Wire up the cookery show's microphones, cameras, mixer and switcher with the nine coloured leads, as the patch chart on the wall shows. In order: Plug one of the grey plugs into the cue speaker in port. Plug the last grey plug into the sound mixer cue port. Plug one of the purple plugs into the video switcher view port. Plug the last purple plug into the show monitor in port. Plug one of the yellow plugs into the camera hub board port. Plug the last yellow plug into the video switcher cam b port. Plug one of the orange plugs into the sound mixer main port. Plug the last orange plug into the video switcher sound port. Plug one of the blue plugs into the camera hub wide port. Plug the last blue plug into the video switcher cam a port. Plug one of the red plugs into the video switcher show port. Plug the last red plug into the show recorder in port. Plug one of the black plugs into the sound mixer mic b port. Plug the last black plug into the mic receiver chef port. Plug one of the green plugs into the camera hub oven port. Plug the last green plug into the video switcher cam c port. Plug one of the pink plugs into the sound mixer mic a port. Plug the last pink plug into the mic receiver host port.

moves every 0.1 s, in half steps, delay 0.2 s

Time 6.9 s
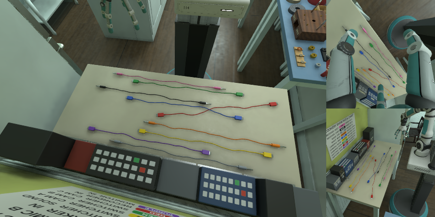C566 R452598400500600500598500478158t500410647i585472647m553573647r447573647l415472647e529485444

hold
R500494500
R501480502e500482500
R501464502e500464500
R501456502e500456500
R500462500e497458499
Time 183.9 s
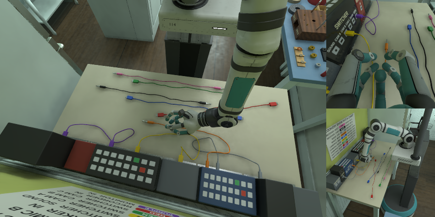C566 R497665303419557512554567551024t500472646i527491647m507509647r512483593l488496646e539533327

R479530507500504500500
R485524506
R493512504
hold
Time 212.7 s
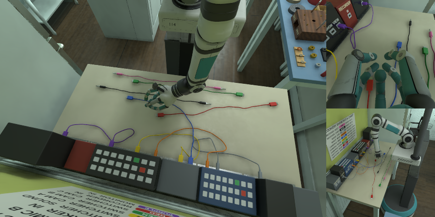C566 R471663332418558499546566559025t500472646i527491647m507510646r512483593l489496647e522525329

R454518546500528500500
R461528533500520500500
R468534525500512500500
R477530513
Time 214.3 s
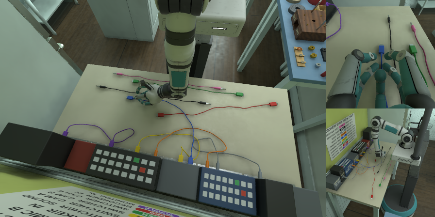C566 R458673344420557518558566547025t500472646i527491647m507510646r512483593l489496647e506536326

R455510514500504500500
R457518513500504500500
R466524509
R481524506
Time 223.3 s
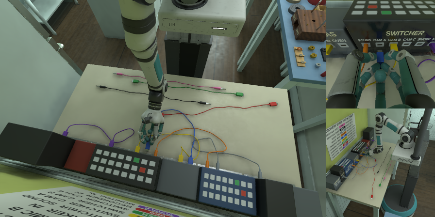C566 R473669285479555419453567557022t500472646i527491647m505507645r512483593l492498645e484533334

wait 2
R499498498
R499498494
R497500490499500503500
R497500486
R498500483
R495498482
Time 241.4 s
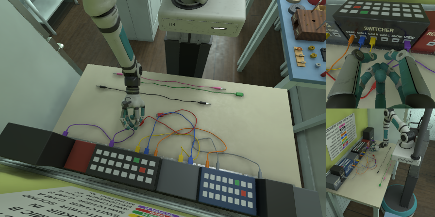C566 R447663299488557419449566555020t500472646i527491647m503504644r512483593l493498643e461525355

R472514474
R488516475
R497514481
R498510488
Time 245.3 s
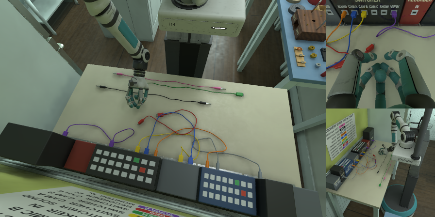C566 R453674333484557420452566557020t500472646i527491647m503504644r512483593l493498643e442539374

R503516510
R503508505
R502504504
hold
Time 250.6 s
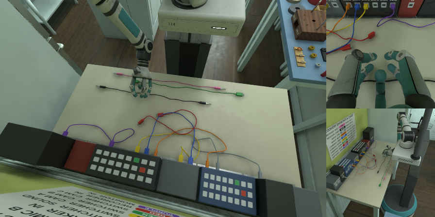C566 R457673348484557420452566557033t500472646i527491647m515520649r512483593l476492649e437540393

Rm494492498l509503498
Rm496494498
R502498499500502500500
R503498494500506500500l502501499
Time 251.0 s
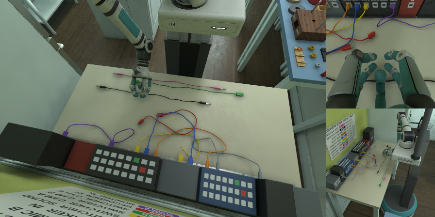C566 R457673348484557420452566557027t500472646i527491647m509512648r512483593l485495648e437540393

R510498485500510500500
R518500474500518500500
R525500466500526500500
R526500460502530499500
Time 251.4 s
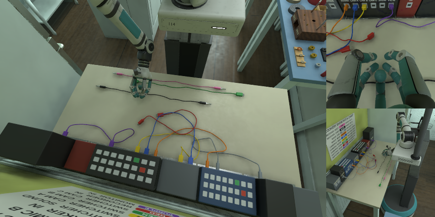C566 R457673346479557421455567560025t500472646i527491647m507510647r512483593l488496647e438542384

R520498466502526499500
hold
hold
hold
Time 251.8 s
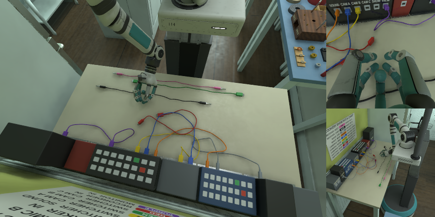C566 R462673338466558426468566567025t500472646i527491647m507510647r512483593l488496647e448544362

hold
Rm501502500l498499500
Rm504506500l494498500
hold
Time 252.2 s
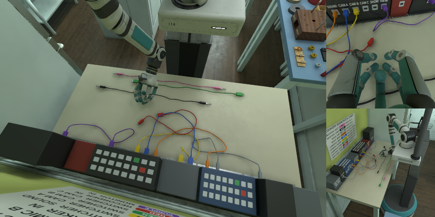C566 R461673339465558426468566568025t500472646i527491647m507510647r512483593l488496647e448544362

Rm504505500l494498500
Rm504505500l493498500
Rm504505500l494498500
hold
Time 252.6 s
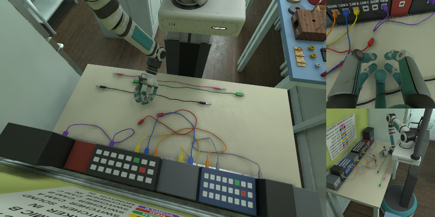C566 R461673339465558426468566568029t500472646i527491647m511516647r512483593l482494646e448544362

hold
hold
hold
R499498489502504499500
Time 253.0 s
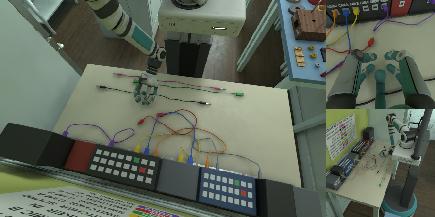C566 R461673339465558426468566568033t500472646i527491647m515520647r512483593l477493647e448544362

R496498477502510499500
R497496458503518501500
R498496446501526502500
R499496436499530503500
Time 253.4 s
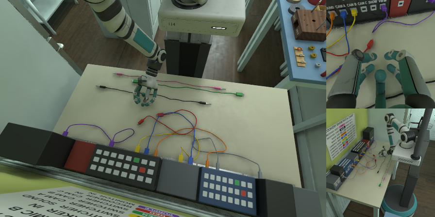C566 R460673334461559430473566571033t500472646i527491647m515520647r512483593l477493647e456542352

R496496431497532504500
R496498431499532503500
R496504438501528502500
R498512455501522502500
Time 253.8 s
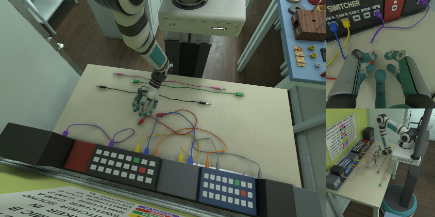C566 R459673319445558440488566574033t500472646i527491647m515520647r512483593l477493647e481538334

R499520473500514500500
R499524489500508500500
R497520499
R497510504
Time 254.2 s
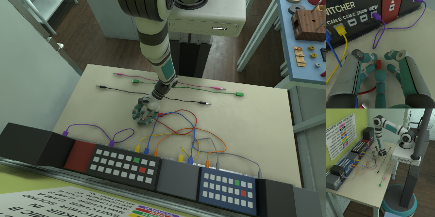C566 R459677313438558447497566575033t500472646i527491647m515520647r512483593l477493647e490540329

R494502506
R493498508
R492494511
R491492512
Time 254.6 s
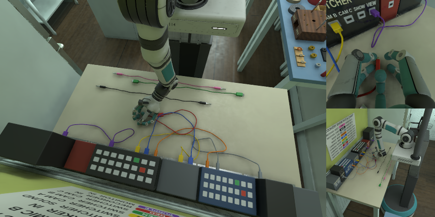C566 R458678314438558447497566575033t500472646i527491647m515520647r512483593l477493647e489542329

R491490512
R491492512
R491494512
R489496513
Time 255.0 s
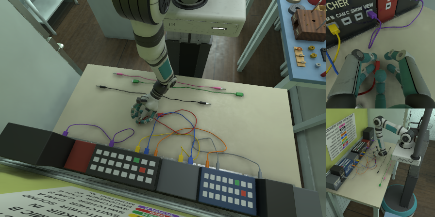C566 R456677316438558447497566575033t500472646i527491647m515520647r512483593l477493647e486541330

R489496513
R491498512
R491500512
R491504512
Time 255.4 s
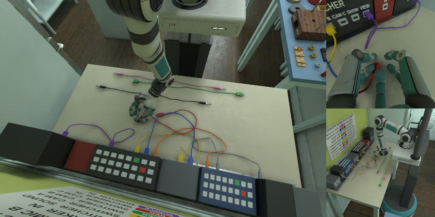C566 R454676318438558447497566575033t500472646i527491647m515520647r512483593l477493647e483540332

R494506510
R497502506
R497498504l499501501
R501490502l498502501
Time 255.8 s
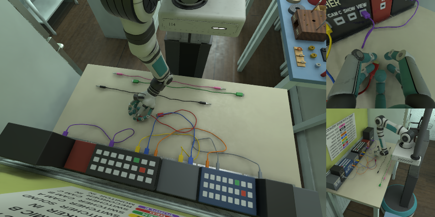C566 R453677320438558447497566575033t500472646i527491647m515520647r512483593l478491646e480542333

R506482503l498503501
R516478505l499501500
R527478508l501500500
R540484510l501499499
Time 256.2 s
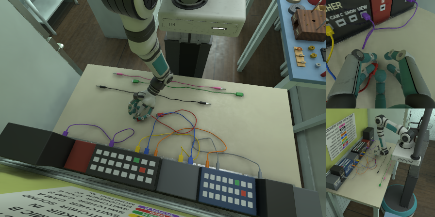C566 R455673320438558447497566575033t500472646i527491647m515520647r512483593l476494647e482539333

R547494515
R544498514
R534500511l500499500
R520500507
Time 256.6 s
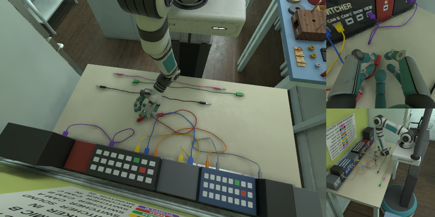C566 R464672323438558447497566575033t500472646i527491647m515520647r512483593l477493646e492538329

R509500504
hold
hold
hold
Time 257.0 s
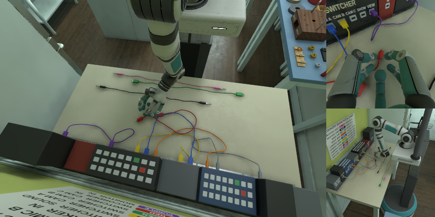C566 R466672323438558447497566575033t500472646i527491647m515520647r512483593l477492646e496539327

R499498503
hold
R497498504
R497498504
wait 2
R493498495500504500500
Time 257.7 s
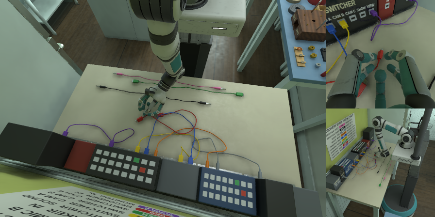C566 R466672323438558447497566575033t500472646i527491647m515520647r512483593l477492646e496539327

R484498488500510500500
R474498478498518501500
R467502470498522501500
R470510471500522500500
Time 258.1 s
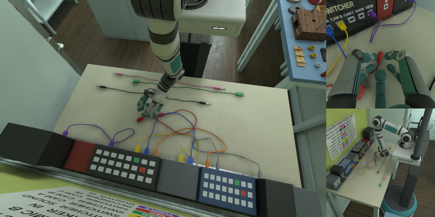C566 R464672321436558450500566575033t500472646i527491647m515520647r512483593l477492646e497538327

R477518479500518500500
R487522489
R495522496
R503514496
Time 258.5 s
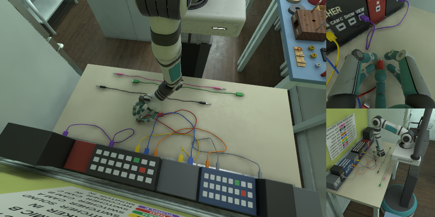C566 R458675316429557459511566574033t500472646i527491647m515520647r512483593l477492646e498539326

R505506493
R508500489
R508498486
R508494486
